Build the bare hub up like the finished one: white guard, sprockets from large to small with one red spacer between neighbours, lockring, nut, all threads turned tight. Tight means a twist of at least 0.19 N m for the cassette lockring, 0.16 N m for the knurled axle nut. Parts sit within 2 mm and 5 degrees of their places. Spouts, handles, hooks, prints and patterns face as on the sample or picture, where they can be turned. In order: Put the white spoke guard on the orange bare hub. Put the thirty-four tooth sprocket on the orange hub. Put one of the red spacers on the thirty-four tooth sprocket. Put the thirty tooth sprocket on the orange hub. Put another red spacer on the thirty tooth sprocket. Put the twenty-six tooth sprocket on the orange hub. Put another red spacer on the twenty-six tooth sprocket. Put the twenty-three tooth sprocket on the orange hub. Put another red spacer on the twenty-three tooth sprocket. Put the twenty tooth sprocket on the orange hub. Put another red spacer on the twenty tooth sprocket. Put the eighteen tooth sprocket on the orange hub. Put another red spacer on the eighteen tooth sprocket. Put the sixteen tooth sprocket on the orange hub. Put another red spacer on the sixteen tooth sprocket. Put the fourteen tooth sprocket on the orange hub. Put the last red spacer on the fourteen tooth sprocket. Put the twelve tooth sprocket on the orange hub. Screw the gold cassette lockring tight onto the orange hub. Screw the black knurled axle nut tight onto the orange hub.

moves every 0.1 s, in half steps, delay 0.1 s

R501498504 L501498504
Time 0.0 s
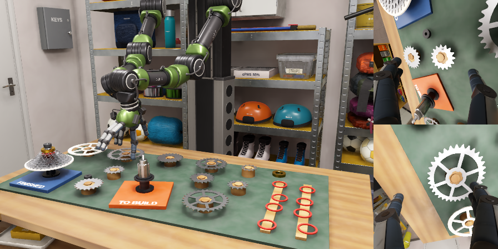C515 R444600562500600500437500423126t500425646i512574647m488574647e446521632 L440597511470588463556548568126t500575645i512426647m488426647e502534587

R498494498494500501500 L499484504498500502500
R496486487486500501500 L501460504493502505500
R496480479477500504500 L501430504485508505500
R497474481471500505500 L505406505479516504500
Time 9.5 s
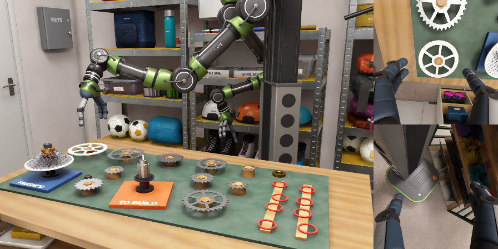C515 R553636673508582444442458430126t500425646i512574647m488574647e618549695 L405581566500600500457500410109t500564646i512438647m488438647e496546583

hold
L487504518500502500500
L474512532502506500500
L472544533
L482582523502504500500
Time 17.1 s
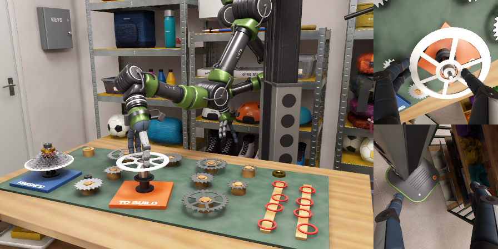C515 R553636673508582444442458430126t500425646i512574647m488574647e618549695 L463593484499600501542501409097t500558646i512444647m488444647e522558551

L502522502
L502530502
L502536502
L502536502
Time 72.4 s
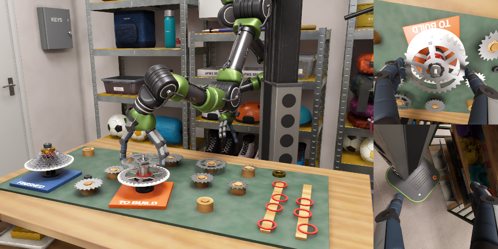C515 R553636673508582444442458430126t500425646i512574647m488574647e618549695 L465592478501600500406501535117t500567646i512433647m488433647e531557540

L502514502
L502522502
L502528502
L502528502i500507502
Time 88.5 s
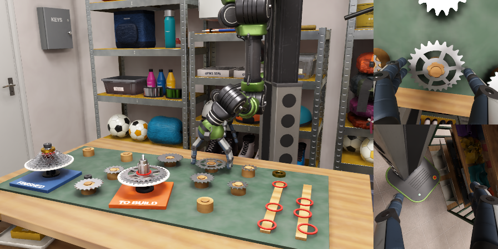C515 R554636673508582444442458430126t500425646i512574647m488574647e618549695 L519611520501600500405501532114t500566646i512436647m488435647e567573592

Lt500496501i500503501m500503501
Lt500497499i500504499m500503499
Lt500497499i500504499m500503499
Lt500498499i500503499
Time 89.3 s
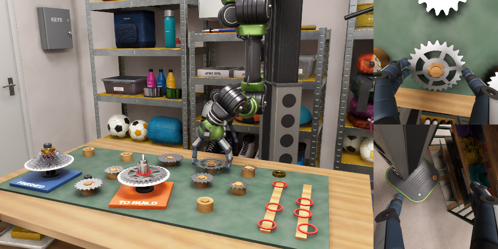C515 R554636673508582444442458430126t500425646i512574647m488574647e618549695 L519611520501600500405501532102t500560645i512441646m488441647e567573592

Lt500492501i500507501m500506501
Li500508501
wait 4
L498502500
hold
hold
hold
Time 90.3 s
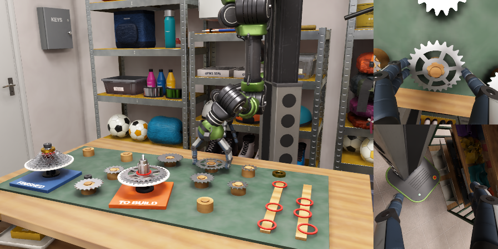C515 R554636673508582444442458430126t500425646i512574647m488574647e618549695 L518612520501600500405501532101t500560645i512441646m488441647e567573592

L502486502
L502468502
L501432496496504501500
L497404483492508501500
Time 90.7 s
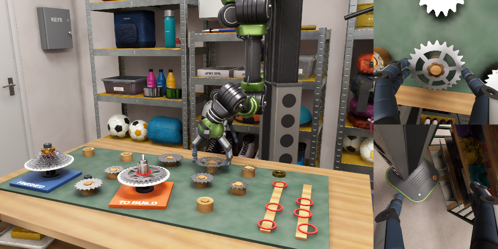C515 R554636673508582444442458430126t500425646i512574647m488574647e618549695 L518607520501600499406501533101t500560645i512441646m488441647e566573591

L487394459480516500500
L475402434469522500500
L463418414459528501500
L457432403453534502500
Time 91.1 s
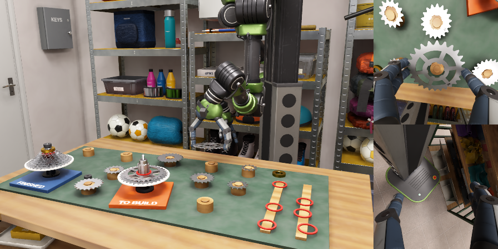C515 R554636673508582444442458430126t500425646i512574647m488574647e618549695 L515589509500598483410507543101t500560645i512441646m488441647e562573581

L454444398449540499500
L452450398446546494500
L449456401447552490500
L448460409448554486500
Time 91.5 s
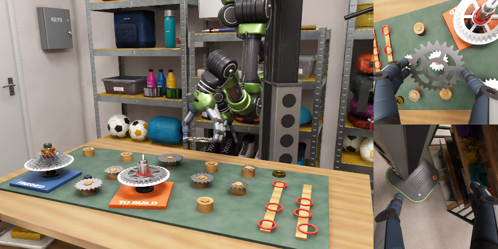C515 R554636673508582444442458430126t500425646i512574647m488574647e618549695 L506580490494589454425526561101t500560645i512441646m488441647e556572570

L448466419450556483500
L446470427453558479500
L444474437455560478500
L443478445458560476500
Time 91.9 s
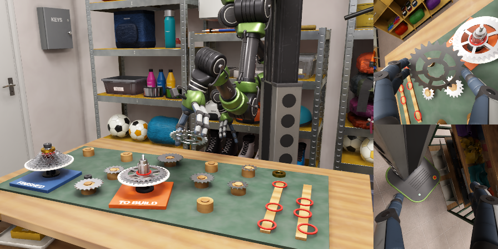C515 R554636673508582444442458430126t500425646i512574647m488574647e618549695 L497575476483574434454553571101t500560645i512441646m488441647e551570563

L444482453460560472500
L442486461465562471500
L441490469467564470500
L442492475469564468500
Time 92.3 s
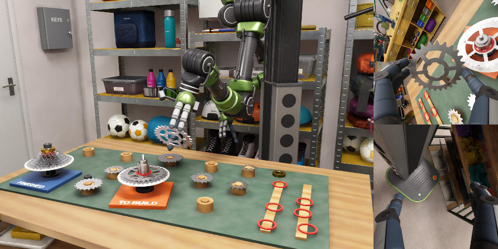C515 R554636673508582444442458430126t500425646i512574647m488574647e618549695 L486572467469562428491573567101t500560645i512441646m488441647e546568557

L442496483472564466500
L443496488474564467500
L444500496478564465500
L445502500480564464500
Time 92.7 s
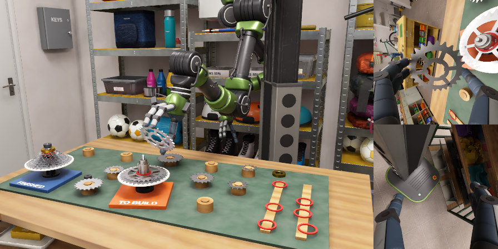C515 R554636673508582444442458430126t500425646i512574647m488574647e618549695 L475572464454559434531581550101t500560645i512441646m488441647e541566553

L450504505483564462500
L454506508483564462500
L459508513485564461500
L462512517489564459500t500492501m500504500
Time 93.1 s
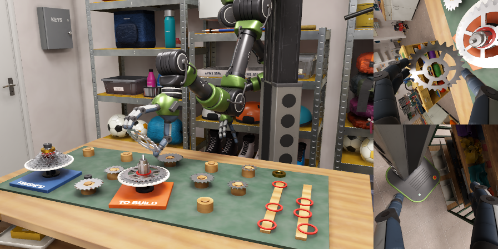C515 R553636673508582444442458430126t500425646i512574647m488574647e618549695 L466573465445565448564573523101t500560645i512441646m488441647e535563550

L468510519491564458500
L474512522493564458500
L482510523496562457500
L485510524496562455500
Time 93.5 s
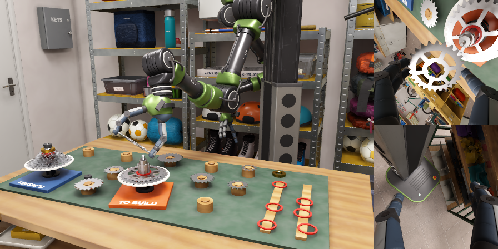C515 R553636673508582444442458430126t500425646i512574647m488574647e618549695 L461576469446577466584554491101t500560645i512441646m488441646e530560547

L493508525498562453500
L497506526500560453500
L503504527505558452500
L508502524505558450500
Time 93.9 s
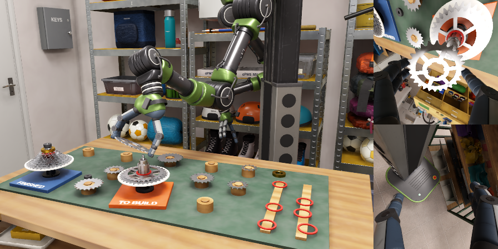C515 R553636673508582444442458430126t500425646i512574647m488574647e618549695 L460578473462591484586529459101t500560645i512441646m488441646e524556545

L514502523507558450500
L517508519507556450500
L519530518509550453500
L518552513508544459500
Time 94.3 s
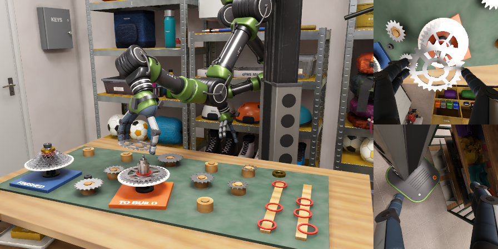C515 R553636673508582444442458430126t500425646i512574647m488574647e618549695 L463581477488599498573507432101t500560645i512441646m488441646e518553544

L513560508505528474500
L507550505
L503530505
L503512505498500500500
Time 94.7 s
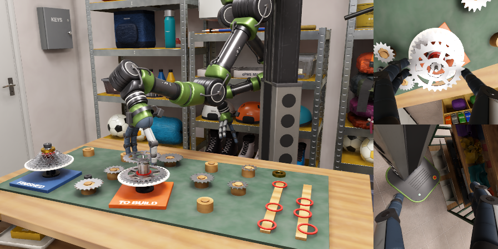C515 R553636673508582444442458430126t500425646i512574647m488574647e618549695 L465590478499600501564501423101t500560645i512441646m488441646e518553545

hold
L502498502
hold
hold
L504502501
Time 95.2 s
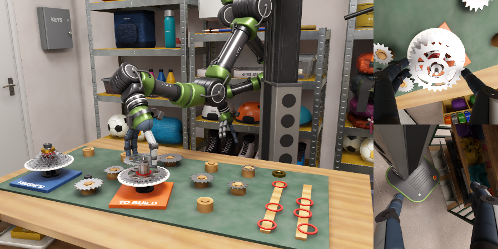C515 R553636673508582444442458430126t500425646i512574647m488574647e618549695 L465591478500600500564500423101t500560645i512441646m488441646e518554546

L504506501502500500500
L504510503
L504510503
L502512502
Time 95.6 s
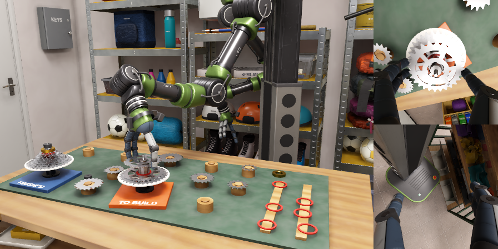C515 R553636673508582444442458430126t500425646i512574647m488574647e618549695 L465593478500600501564501423101t500560645i512441646m488441646e519554546

L502514502
L502520502
L502526502
L502524502
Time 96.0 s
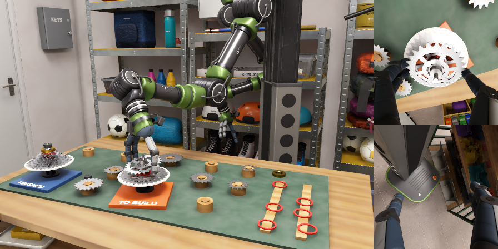C515 R553636673508582444442458430126t500425646i512574647m488574647e618549695 L465597478500600501564501423099t500559645i512445647m488441646e519554546

L502516502t500495501i500503501
L501508504t500499500i500498500m500498500
Lt500503500i500495500m500495500
Lt500505499i500493499m500494499
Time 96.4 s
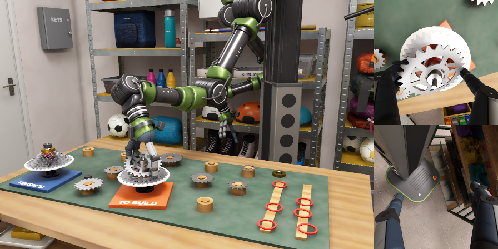C515 R553636673508582444442458430126t500425646i512574647m488574647e618549695 L465599478500600501564501423096t500558646i512446647m488443647e520554546

Lt500506499i500493499m500494499
Lt500505500i500494500m500494500
Lt500506500i500493500m500495500
Lt500504500
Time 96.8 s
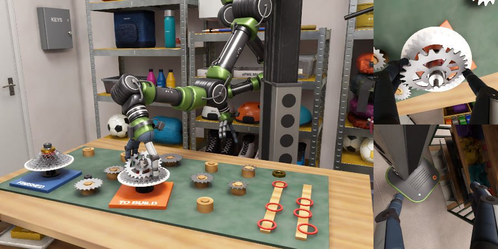C515 R553636673508582444442458430126t500425646i512574647m488574647e618549695 L465599478500600501564501423111t500565645i512438647m488435646e519554546

Lt500502500
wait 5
L504496503
hold
hold
hold
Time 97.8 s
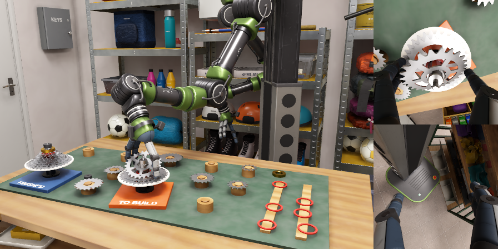C515 R553636673508582444442458430126t500425646i512574647m488574647e618549695 L465599478500600501564501423115t500567645i512435647m488434646e520555546

L502494500508500499500t500501501i500498500m500499501
L502492500519502497500
L502488498529502495500t500501500m500499500
L504486499536504492500
L505484497538504493500
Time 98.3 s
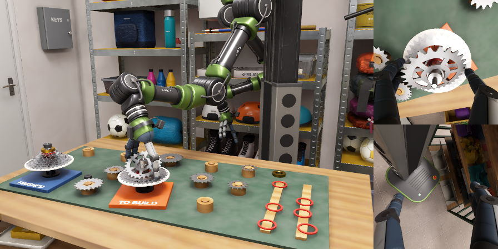C515 R553636673508582444442458430126t500425646i512574647m488574647e618549695 L466598478502599513564509423118t500568646i512433647m488433647e517550541

L505484497538504491500
L505484497536502492500
L504486499532502494500
L504488501525502496500
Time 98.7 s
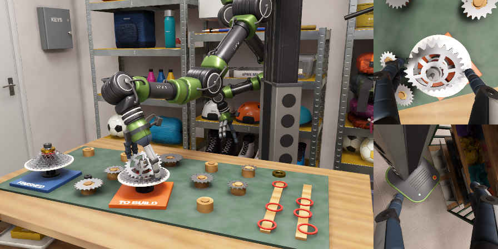C515 R553636673508582444442458430126t500425646i512574647m488574647e618549695 L466596478507593535563523426118t500568645i512433647m488433646e512539531

L504490503517502497500
hold
hold
L502498502
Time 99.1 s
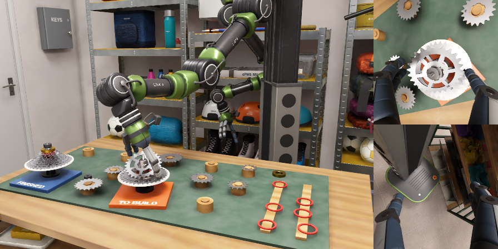C515 R553636673508582444442458430126t500425646i512574647m488574647e618549695 L466594478509589544563529428118t500568645i512433647m488433646e510535528

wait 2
Lt500495500i500504500m500505500
Lt500488500i500512500m500512500
hold
Lt500497500i500501500m500502500
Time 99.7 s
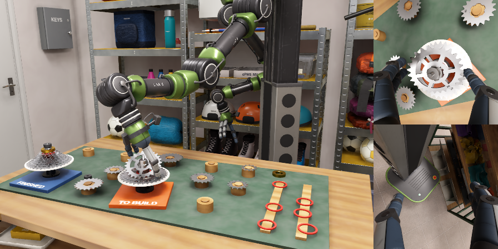C515 R553636673508582444442458430126t500425646i512574647m488574647e618549695 L466594478509589544563529428104t500561645i512440647m488440646e510535528

Lt500495501i500501501m500504501
Lt500494502i500502501m500505502
Lt500492501i500506500m500507501
Li500505500m500507501
Lm500508501
